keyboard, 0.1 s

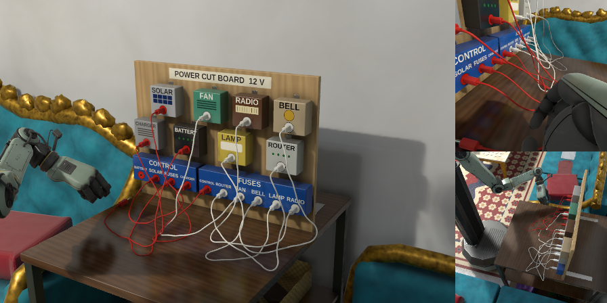R -386 622 1516, 33 86 40, 85 -8 -52, 5, tips 23 39 128, 24 74 131, 8 52 89, -13 48 80. Base. Camera 694, 0 31 95, 100 1 0

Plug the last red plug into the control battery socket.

> d8 f5 w15 k2 j2 x1
